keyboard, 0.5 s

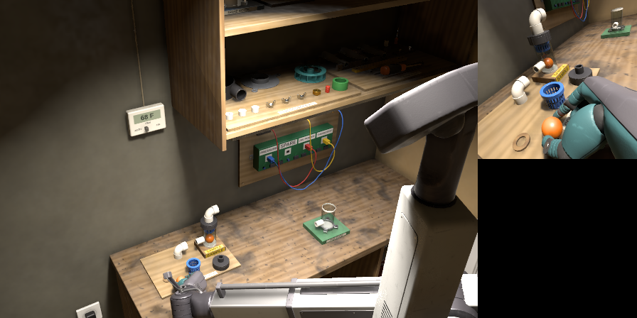R -181 1130 1077, -53 61 59, 74 0 67, 10, tips 15 26 122, 15 67 123, 6 34 82, -8 30 74, -17 31 65. Base. Camera 1160, 0 53 85, 100 0 0

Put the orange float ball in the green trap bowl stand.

> d1 r20 x10 index 1 0 0 middle 0 -1 -6 ring 0 -1 -5 little -1 0 -4
